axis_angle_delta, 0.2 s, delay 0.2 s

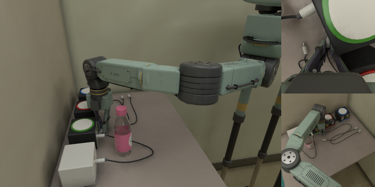R 774 -136 18, 0 0 -100, 87 -49 0, 11. Base. Camera 792 509 464, -24 -87 -43, -96 27 -1

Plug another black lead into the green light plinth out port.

position: -0.1 0.1 1.4; rotation: -0.01 0.00 -1.00 2.0; gripper: 0.0
base: 0.0 0.0 0.0
